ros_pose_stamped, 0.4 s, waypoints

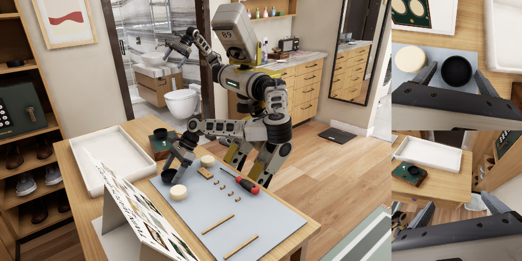R 266 -391 1155, 73 7 -68, 38 -86 33, 110. L 544 228 858, 62 1 -78, 1 -100 0, 89. Base. Camera 751 995 1408, -36 -83 -43, -90 43 -8
right_pose: {position: {x: 0.2661, y: -0.3915, z: 1.1553}, orientation: {x: 0.880, y: 0.250, z: 0.396, w: 0.074}}
right_gripper: {position: 0.1100}
left_pose: {position: {x: 0.5438, y: 0.2280, z: 0.8579}, orientation: {x: -0.944, y: -0.005, z: -0.330, w: 0.002}}
left_gripper: {position: 0.0888}
base: {forward: 0.0000, left: 0.0000, turn_left: 0.000}

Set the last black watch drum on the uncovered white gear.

left_gripper: {position: 0.0568}
